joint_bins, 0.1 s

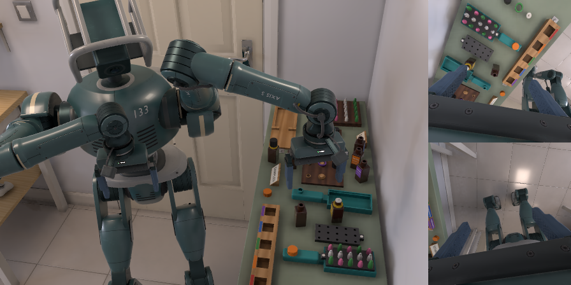R joints 108 12 -78 113 -68 97 -76, 288 20 242, 0 0 -100, 0 -100 0, 110. L joints 141 -11 116 105 42 70 107, 348 460 247, 0 0 -100, 0 -100 0, 110. Torso joints 373. Base. Camera 1060 186 952, -79 5 -61, 12 99 -7

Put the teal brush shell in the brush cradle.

128 128 128 128 128 128 128 255 131 130 128 130 125 126 116 255 128 128 128 128
